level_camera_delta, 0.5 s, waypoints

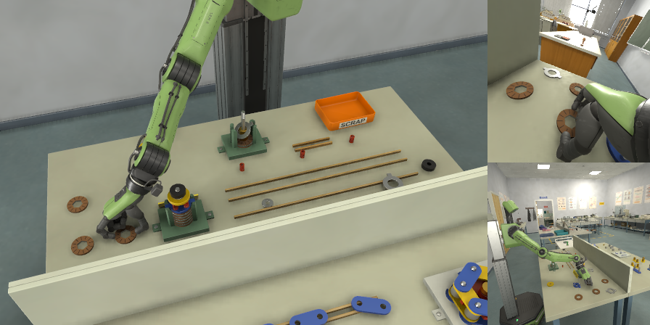R -310 950 654, 7 96 -27, -97 0 -26, 31, tips 16 16 107, 16 79 108, 7 44 72, -10 40 63. Base. Camera 1749, -1 72 69, 100 1 0

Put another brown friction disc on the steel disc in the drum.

R500484501501502500485t499504500i500496500m500500495r500501496 B500500500
